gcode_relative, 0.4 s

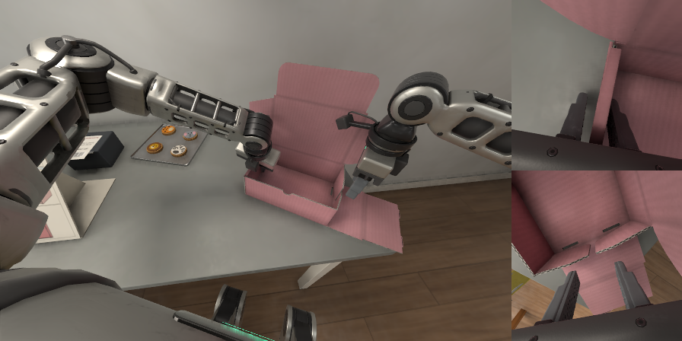R 416 -146 98, 1 0 -100, 93 -36 1, 46. L 487 108 25, 41 7 -91, -18 -97 -15, 26. Base. Head 15 48. Camera 116 20 420, 65 17 -74, 25 -97 0

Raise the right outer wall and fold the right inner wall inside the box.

T1 G91 G1 X-15.3 Y-91.8 Z-9.3 A0.2 B0.1 C-33.7 S1.2
T2 G91 G1 X0.0 Y0.0 Z0.0 A0.0 B0.0 C0.0 S25.4
